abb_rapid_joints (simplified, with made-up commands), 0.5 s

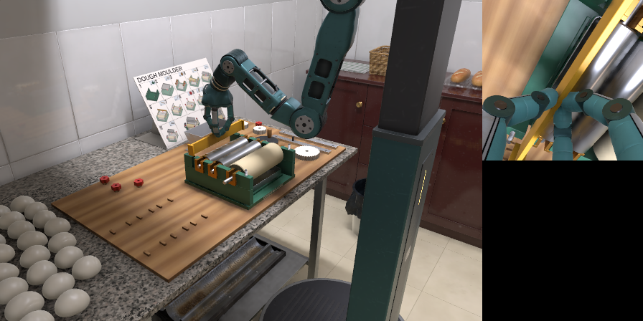R joints -12 5 125 -11 -90 -168, 436 57 163, 1 -1 -100, -100 6 -1, 1, tips 0 -14 152, 6 3 150, -6 3 152. Torso joints 705. Base. Camera -318 969 644, 53 -72 -44, -81 -58 -1
MoveAbsJ [-12.5,5.2,124.5,-10.5,-90.3,-168.1], v10, fine, tool0;
g_MoveTo 1.3;
Set_thumb [0.0,-13.5,152.2];
Set_index [5.7,3.3,149.8];
Set_middle [-5.8,3.4,151.9];
Set_torso [705.0];
Set_base [0.0,0.0,0.0];

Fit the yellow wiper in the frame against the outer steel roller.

MoveAbsJ [-13.8,4.1,123.2,-12.3,-87.8,-167.3], v30, fine, tool0;
g_MoveTo 8.3;
Set_thumb [0.0,5.9,141.0];
Set_index [-15.2,-11.7,130.8];
Set_middle [8.2,-8.6,140.9];
Set_base [0.1,0.0,0.0];
